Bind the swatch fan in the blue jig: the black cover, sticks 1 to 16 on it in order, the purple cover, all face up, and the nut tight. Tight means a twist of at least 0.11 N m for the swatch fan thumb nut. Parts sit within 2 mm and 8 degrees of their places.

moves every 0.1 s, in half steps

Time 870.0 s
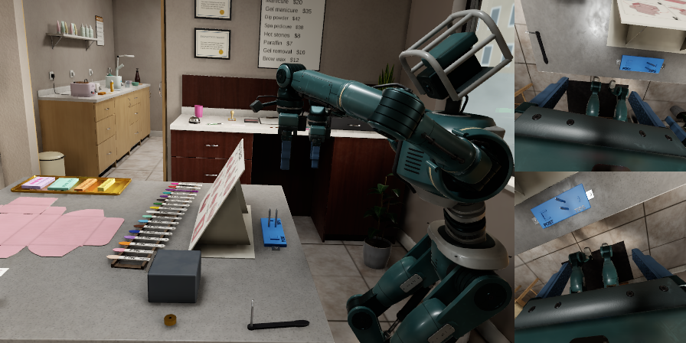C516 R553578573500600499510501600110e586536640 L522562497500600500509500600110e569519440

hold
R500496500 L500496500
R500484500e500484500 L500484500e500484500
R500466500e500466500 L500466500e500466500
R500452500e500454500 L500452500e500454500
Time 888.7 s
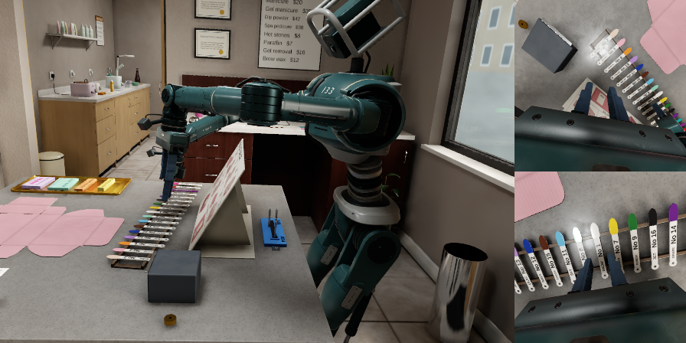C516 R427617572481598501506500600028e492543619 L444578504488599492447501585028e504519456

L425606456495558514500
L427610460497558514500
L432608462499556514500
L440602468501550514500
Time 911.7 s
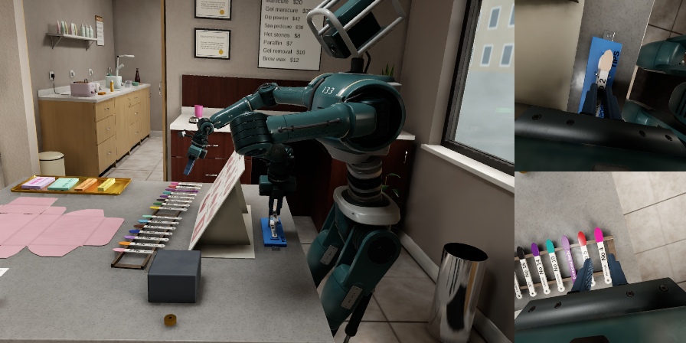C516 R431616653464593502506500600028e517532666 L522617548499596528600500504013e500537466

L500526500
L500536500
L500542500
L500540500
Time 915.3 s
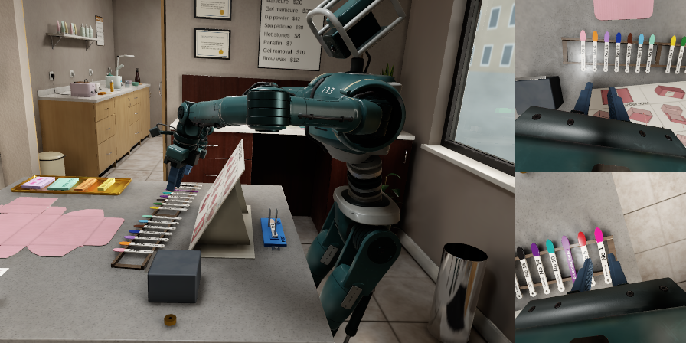C516 R431616653464593502506500600028e517532666 L445590509474596507523499597029e508521450

L411600455498480502500
L413600457498478502500
L420596463500480502500
L434588470500486502500
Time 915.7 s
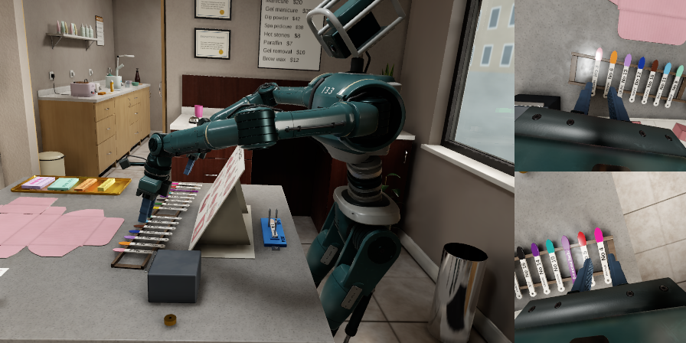C516 R431616653464593502506500600028e517532666 L427610501474596503508500600029e503533459

L461570482500492502500
L484548495
L496524502
hold
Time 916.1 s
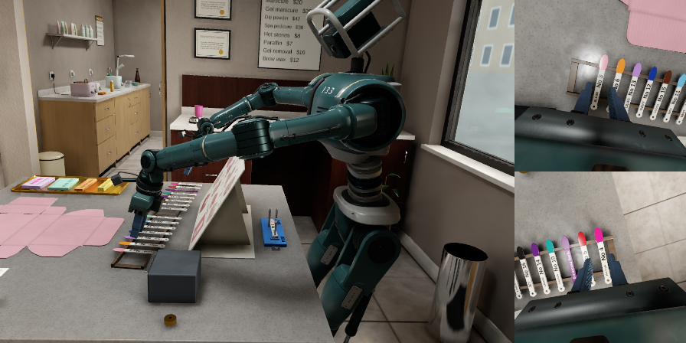C516 R431616653464593502506500600028e517532666 L424618499473596502506500600029e501540464

L500502502
hold
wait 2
L500508500
L500518500
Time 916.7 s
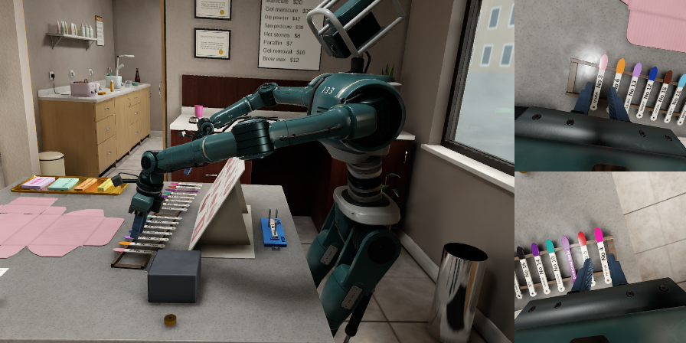C516 R431616653464593502506500600028e517532666 L424619499473596502506500600029e501540465

L498532500
L498544500
L500548500
L500546500
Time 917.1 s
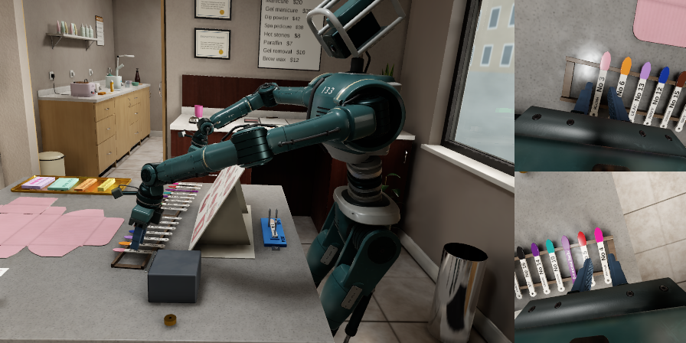C516 R431616653464593502506500600028e517532666 L424628499473596502506500600029e501545468

L500534500
L498522502
L500510500
L500504500500500500472
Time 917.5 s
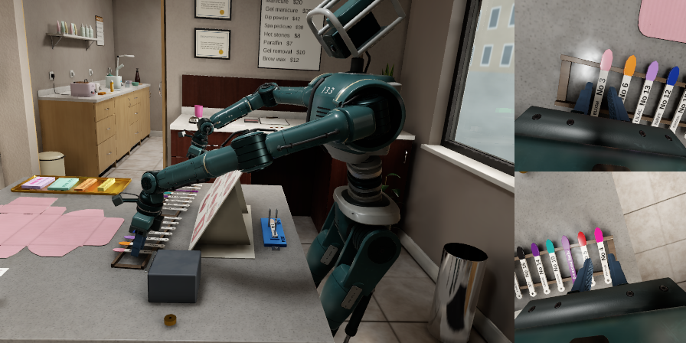C516 R431616653464593502506500600028e517532666 L424632499473596502506500600029e501548470

hold
hold
hold
hold
hold
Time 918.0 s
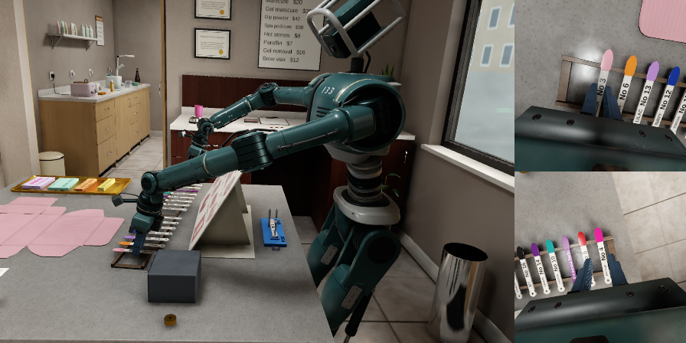C516 R431616653464593502506500600028e517532666 L424632499473596502506500600013e501548470

L500496500
L500486500
L502468502500502500500
L512440507500506500500
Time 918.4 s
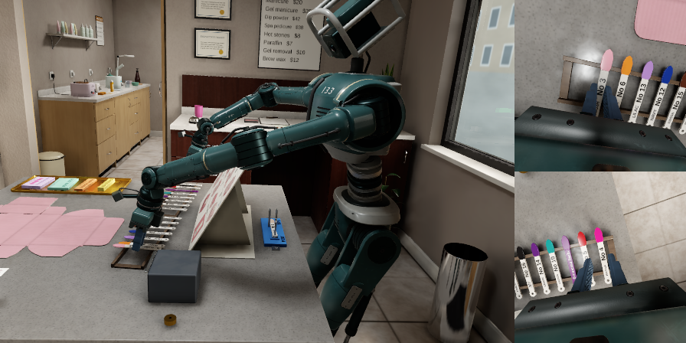C516 R431616653464593502506500600028e517532666 L424628500473596502507500600013e501546469

L523414513500512500500
L539396524500522500500
L554388533500530498500
L562386536500532496500
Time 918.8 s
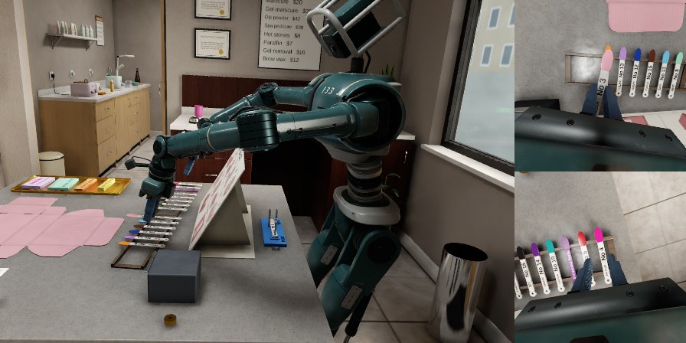C516 R431616653464593502506500600028e517532666 L433606505473596506523500597013e503534457

Re500500500 L562388536500532496500e518434465
L562388536498534498500
L562388538498534498500
L565390540500534496500
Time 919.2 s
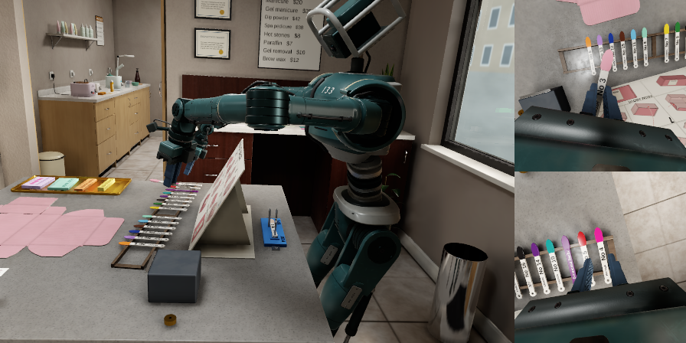C516 R431616653464593502506500600028e517532666 L446583512476596511545501589013e508521451

L569392540500534496500
L577398543500532498500
L587408547500528498500
L599424550500526498500e516456495
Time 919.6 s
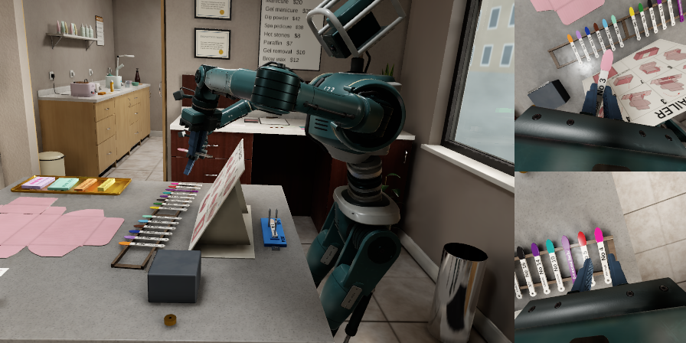C516 R431616653464593502506500600028e517532666 L463562521480597516563500577013e511512448

L607442552500522498500e514458499
L615462553500518498500
L620480555500512498500
L620496555502508500500
